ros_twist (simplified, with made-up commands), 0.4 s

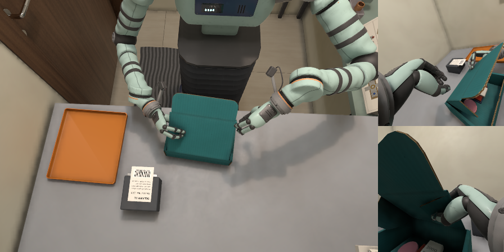R 444 -114 994, 29 87 -39, 85 -5 52, 4, tips 12 20 104, 17 36 103, 4 38 104. L 437 58 1089, -4 -46 -89, -81 53 -24, 9, tips 13 -27 104, 18 -50 105, 3 -47 106. Base. Camera 695 -65 1779, -33 -3 -94, -6 100 -1

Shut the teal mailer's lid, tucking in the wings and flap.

right_twist: {linear: {x: 0.000, y: -0.001, z: 0.000}, angular: {x: 0.00, y: 0.00, z: 0.00}}
right_gripper: {position: 0.000}
right_thumb: {thumb_x: 0.000, thumb_y: 0.000, thumb_z: 0.000}
right_index: {index_x: 0.000, index_y: 0.000, index_z: 0.000}
right_middle: {middle_x: 0.000, middle_y: 0.000, middle_z: 0.000}
left_twist: {linear: {x: -0.073, y: -0.195, z: 0.008}, angular: {x: 0.59, y: -0.26, z: -0.26}}
left_gripper: {position: 0.000}
left_thumb: {thumb_x: -0.001, thumb_y: -0.011, thumb_z: 0.001}
left_index: {index_x: 0.000, index_y: 0.014, index_z: 0.001}
left_middle: {middle_x: 0.000, middle_y: 0.008, middle_z: 0.000}
cmd_vel: {linear: {x: 0.000, y: 0.000}, angular: {z: 0.000}}
